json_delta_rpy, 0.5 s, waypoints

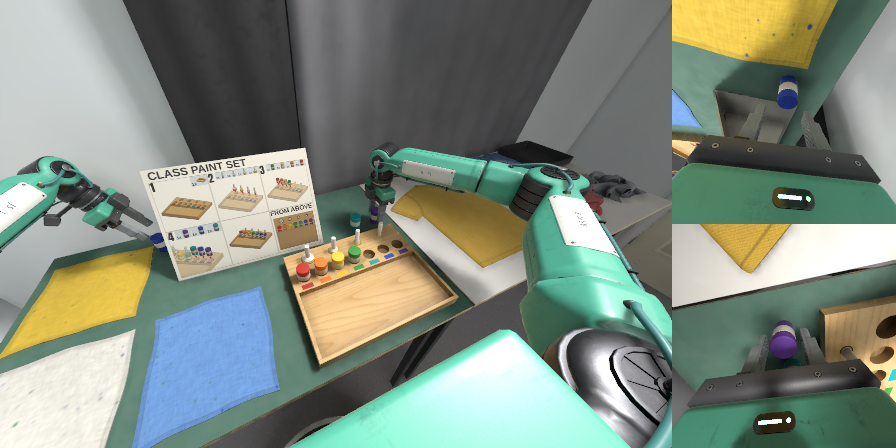R 647 -403 41, 1 0 -100, -100 0 -1, 47. L 786 291 94, 1 -41 -91, 100 1 1, 54. Base. Camera 134 -33 535, 69 -29 -66, -39 -92 0

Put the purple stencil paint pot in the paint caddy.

{"right": {"position": {"x": 0.2, "y": 0.0, "z": -0.2}, "rotation": {"roll": -0.1, "pitch": -0.1, "yaw": 0.0}, "grip": 0.35}, "left": {"position": {"x": 0.0, "y": -0.1, "z": 0.0}}}
